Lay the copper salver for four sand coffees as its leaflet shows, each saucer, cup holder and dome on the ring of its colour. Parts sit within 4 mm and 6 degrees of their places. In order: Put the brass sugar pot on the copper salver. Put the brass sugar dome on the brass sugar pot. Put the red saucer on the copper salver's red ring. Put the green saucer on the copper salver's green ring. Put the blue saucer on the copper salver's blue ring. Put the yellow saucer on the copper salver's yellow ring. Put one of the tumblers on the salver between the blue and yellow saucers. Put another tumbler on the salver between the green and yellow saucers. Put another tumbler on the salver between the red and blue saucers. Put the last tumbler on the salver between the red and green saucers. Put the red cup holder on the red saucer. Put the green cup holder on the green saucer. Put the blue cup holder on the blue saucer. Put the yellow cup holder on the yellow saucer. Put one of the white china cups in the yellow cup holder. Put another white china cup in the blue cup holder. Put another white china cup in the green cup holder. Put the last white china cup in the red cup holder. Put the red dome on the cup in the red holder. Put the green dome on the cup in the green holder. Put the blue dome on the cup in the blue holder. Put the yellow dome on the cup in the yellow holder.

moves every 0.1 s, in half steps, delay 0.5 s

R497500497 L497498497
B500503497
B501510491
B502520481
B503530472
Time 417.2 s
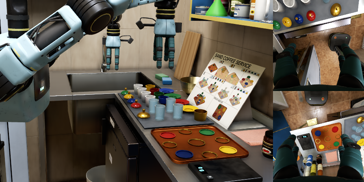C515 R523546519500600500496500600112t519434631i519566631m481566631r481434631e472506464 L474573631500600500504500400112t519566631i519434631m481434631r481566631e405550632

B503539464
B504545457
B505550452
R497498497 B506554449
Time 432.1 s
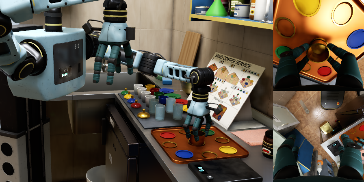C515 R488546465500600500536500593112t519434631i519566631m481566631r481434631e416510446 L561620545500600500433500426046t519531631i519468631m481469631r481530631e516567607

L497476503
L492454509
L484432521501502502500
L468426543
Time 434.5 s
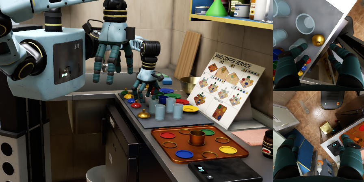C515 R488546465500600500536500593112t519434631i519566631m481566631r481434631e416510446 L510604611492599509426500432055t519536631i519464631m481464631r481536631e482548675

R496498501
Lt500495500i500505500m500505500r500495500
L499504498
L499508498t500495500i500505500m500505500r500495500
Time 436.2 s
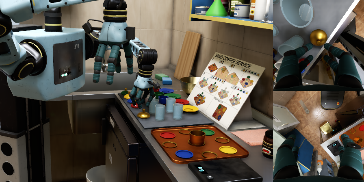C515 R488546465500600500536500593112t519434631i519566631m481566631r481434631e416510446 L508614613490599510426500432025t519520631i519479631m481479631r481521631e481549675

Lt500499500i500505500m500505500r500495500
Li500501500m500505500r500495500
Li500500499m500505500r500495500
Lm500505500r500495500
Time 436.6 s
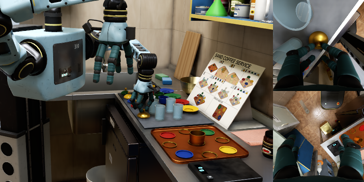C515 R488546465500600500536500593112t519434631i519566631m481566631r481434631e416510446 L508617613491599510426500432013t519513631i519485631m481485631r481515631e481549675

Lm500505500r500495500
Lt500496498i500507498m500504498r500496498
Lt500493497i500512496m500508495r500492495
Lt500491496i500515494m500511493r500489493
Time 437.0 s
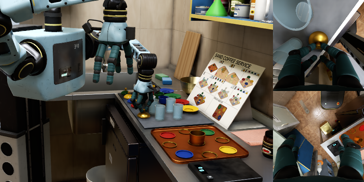C515 R488546465500600500536500593112t519434631i519566631m481566631r481434631e416510446 L508617613491599510426500432010t519513632i519486632m481490631r481510631e481549675

hold
Lr500490495
Lm500510495
hold
hold
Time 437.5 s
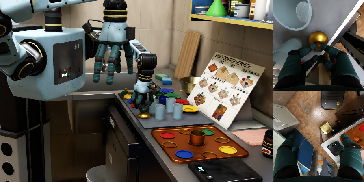C515 R488546465500600500536500593112t519434631i519566631m481566631r481434631e416510446 L508618613491599510426500432008t519511631i519487631m481494630r481506630e481549675

hold
hold
L497500497
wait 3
L497484500
L497464500
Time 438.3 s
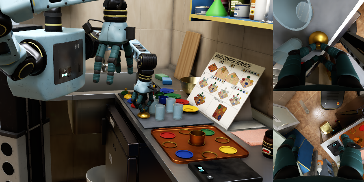C515 R488546465500600500536500593112t519434631i519566631m481566631r481434631e416510446 L508618613491599510426500432007t519511630i519488631m481494630r481506630e481549675

L498432501
L499410498
L505400493
L513408481
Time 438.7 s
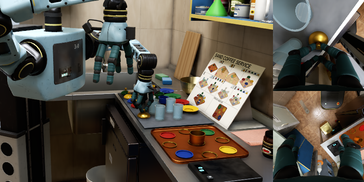C515 R488546465500600500536500593112t519434631i519566631m481566631r481434631e416510446 L508617612491599510426500432007t519511630i519488631m481494630r481506630e481549675

L534434453
L556460424
L572482403
L577494393e607544394
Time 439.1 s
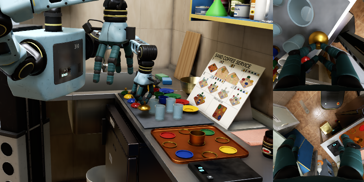C515 R488546465500600500536500593112t519434631i519566631m481566631r481434631e416510446 L508604612491599510426500432007t519511630i519488631m481494630r481506630e480547675

L576500392e593516393
L575500390e582488392
L576500392e570468397
L579500392e560464392
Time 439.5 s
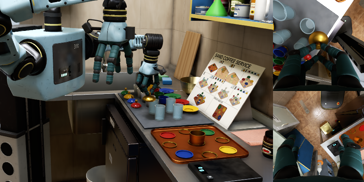C515 R488546465500600500536500593112t519434631i519566631m481566631r481434631e416510447 L517595602490599510426500432007t519511630i519488631m481494630r481506630e494554666

L580500393e551456389
L580502393e541468381
L580508393e532478376
L577516396
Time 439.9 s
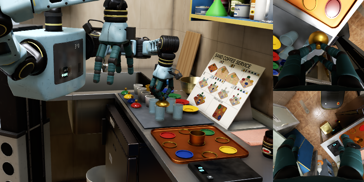C515 R488546465500600500536500593112t519434631i519566631m481566631r481434631e416509446 L530595583489599511426499432007t519511630i519488631m481494630r481506630e510555648

L572530403
L563540416
L545548441
L527548467
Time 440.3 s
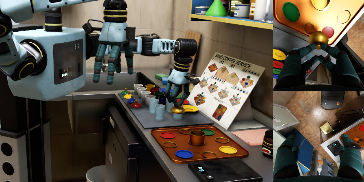C515 R488546465500600500536500593112t519434631i519566631m481566631r481434631e416510446 L544596565489599511426499432007t519511630i519488631m481494630r481506630e518549628

L512534487
hold
hold
hold
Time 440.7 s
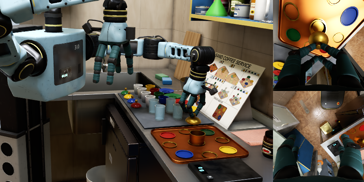C515 R488546465500600500536500593112t519434631i519566631m481566631r481434631e416510447 L556602550489599511426499432007t519511630i519488631m481494630r481506630e519550608

hold
hold
L497508503
L498518504
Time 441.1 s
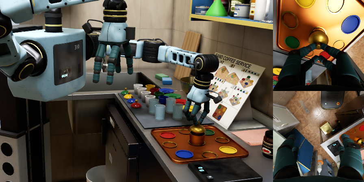C515 R488546465500600500536500593112t519434631i519566631m481566631r481434631e416510447 L558606548490599511426500432007t519511630i519488631m481494630r481506630e518552605

L498522504
L498518504
L497510503
hold
hold
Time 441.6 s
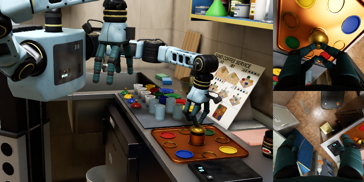C515 R488546465500600500536500593112t519434631i519566631m481566631r481434631e416510447 L558608548491599510426500432007t519511630i519488631m481494630r481506630e518552605

hold
hold
hold
L498500504
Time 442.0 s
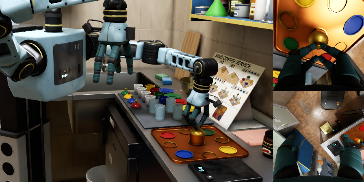C515 R488546465500600500536500593112t519434631i519566631m481566631r481434631e416510447 L558610548491599510426500432007t519511630i519488631m481494630r481506630e518553605

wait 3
L497500503500498500500t500496499i500507498m500505498r500495498
Lt500501500i500500501m500499500r500499500
Lt500502500i500498500m500498500r500502500
Lt500504500i500496500m500496500r500504500
Lt500510500i500490499m500488500r500513500
Lt500522500i500478499m500475501r500525501
Lt500531500i500469500m500466501r500535501
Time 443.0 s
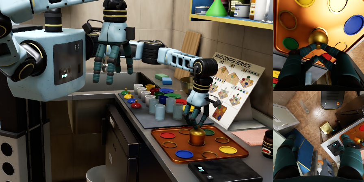C515 R488546465500600500536500593112t519434631i519566631m481566631r481434631e416510447 L557610548491599510427500432009t519512631i519487631m481493630r481506630e518554605

L498496504t500531500i500468500m500464500r500536500
L498484510i500478500
L499472524
L500464555499500498500
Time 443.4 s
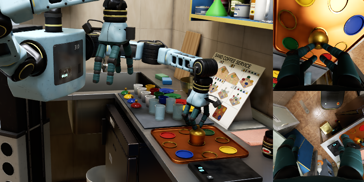C515 R488546465500600500536500593112t519434631i519566631m481566631r481434631e416510447 L557610548491599510427500432030t519524631i519477631m481482631r481518631e518554605

L501466591496498498500r500503500
L500476621496494498500
L499486639496494498500m500499500
L500494646497494497500
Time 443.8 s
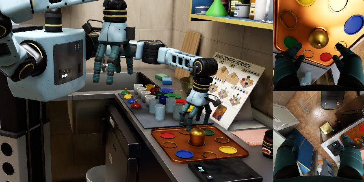C515 R488546465500600500536500593112t519434631i519566631m481566631r481434631e416510447 L557608549491599510427500432090t519554631i519447632m481448631r481552631e519553607

L500498646497494497500
L500498646497492497500
L499500645497492497500
L500500646499492498500
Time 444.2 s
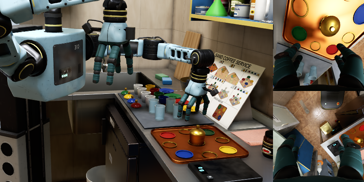C515 R488546465500600500536500593112t519434631i519566631m481566631r481434631e416510446 L558604567492599508428500430093t519554631i519446631m481446631r481555631e518551626

L500500646499494498500
L500498646497494497500
L499498645497494497500
L498498643497492497500
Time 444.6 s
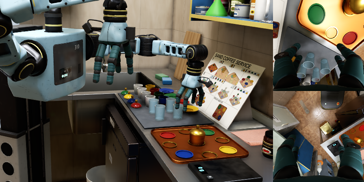C515 R488546465500600500536500593112t519434631i519566631m481566631r481434631e416510447 L558604591495600505431500428093t519554631i519445631m481445631r481555631e510551647

L499498642497494497500
L499500642497494497500
L499504642499494496500
L498516635499494496500
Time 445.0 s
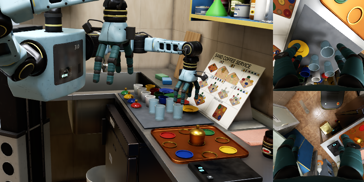C515 R488546465500600500536500593112t519434631i519566631m481566631r481434631e416510447 L558604616496600503434500425093t519554631i519445631m481445631r481555631e499551662

L499526623499494496500
L499538592
L499540558500496497500
L498530525
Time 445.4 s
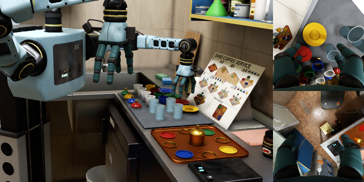C515 R488546465500600500536500593112t519434631i519566631m481566631r481434631e416510447 L558604641498600501437499423093t519554631i519445631m481445631r481555631e489549671

L496514508
hold
hold
hold
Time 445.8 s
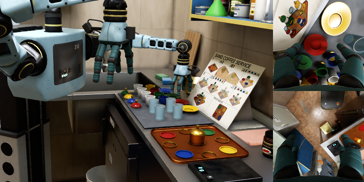C515 R488546465500600500536500593112t519434631i519566631m481566631r481434631e416510447 L558610658500600499439499421093t519554631i519445631m481445631r481555631e484549674

hold
hold
hold
L499498496
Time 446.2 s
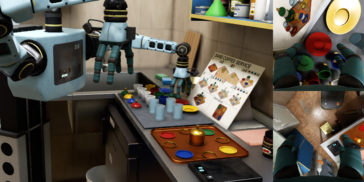C515 R488546465500600500536500593112t519434631i519566631m481566631r481434631e416510447 L558612659500600500439500421093t519554631i519445631m481445631r481555631e483549674

hold
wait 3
L497518500t500497501i500503501m500505501r500496501
L499538498t500494501i500509501m500510501r500490501
L499552498t500498500i500502500m500503500r500497500
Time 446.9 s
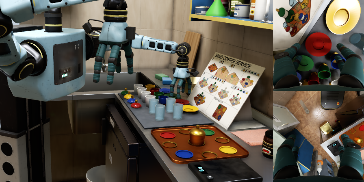C515 R488546465500600500536500593112t519434631i519566631m481566631r481434631e416510447 L558612659500600500439500421093t519554631i519445631m481445631r481555631e483549674

L497552500t500496500i500506500m500507500r500493500
L497538500t500503499i500496499m500495499r500504499
L497522500
Lr500505499
Lr500503500
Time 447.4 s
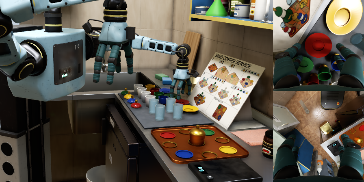C515 R488546465500600500536500593112t519434631i519566631m481566631r481434631e416510447 L558616659500600500439500420084t519550632i519450632m481451632r481550632e484550673

Lm500499500
hold
hold
Lt500495500i500504500m500506500r500495500
